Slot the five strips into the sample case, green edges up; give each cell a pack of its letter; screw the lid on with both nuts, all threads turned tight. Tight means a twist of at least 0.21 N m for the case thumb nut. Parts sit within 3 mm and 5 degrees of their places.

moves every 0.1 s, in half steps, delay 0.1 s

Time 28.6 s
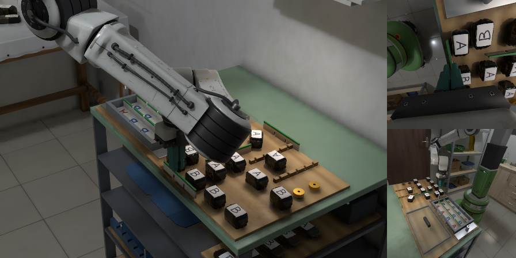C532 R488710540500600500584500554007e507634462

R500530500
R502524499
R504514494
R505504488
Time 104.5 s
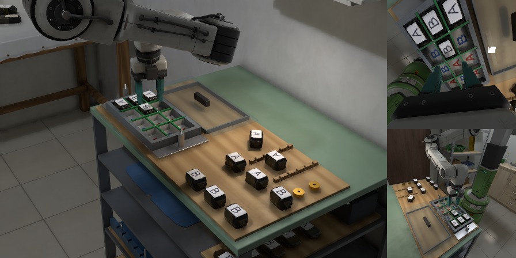C532 R469699610500600500597500525049e510624540

R513496464500538500500
R513498464500538500500
R514500466498538501500
R516500465497540499500
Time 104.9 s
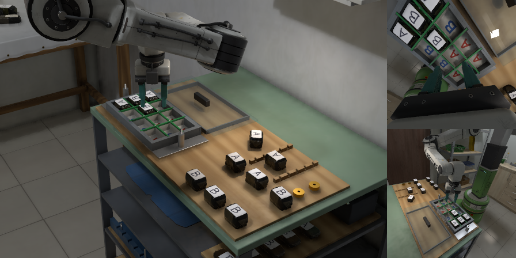C532 R471699602500600501600500497049e513626532

R516500465499540498500
R514500466500538500500
R516498465500538500500
R516498465500538500500
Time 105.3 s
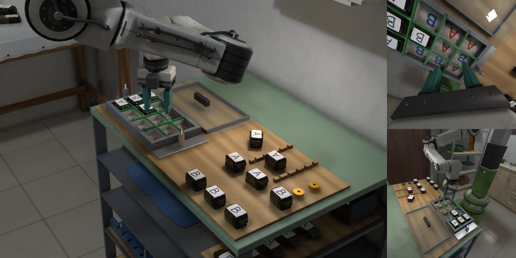C532 R475699595500600500595500468049e515628524

R516500465500538500500e503518456
R513500464500538500500e500520455
R513500464500538500500
R514500466500538500500
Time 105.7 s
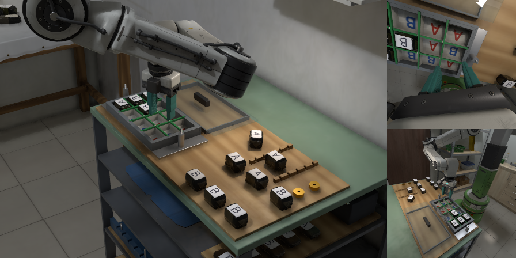C532 R478699587500600500582500443049e516631514

R514500466498538501500
R514500466498538501500
R516500465500538500500
R516500465499538498500
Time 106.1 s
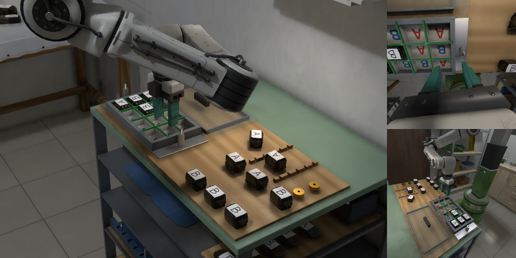C532 R481699580500600500563500423049e516634505

R512498467500536500500
R507498479500524500500
hold
hold
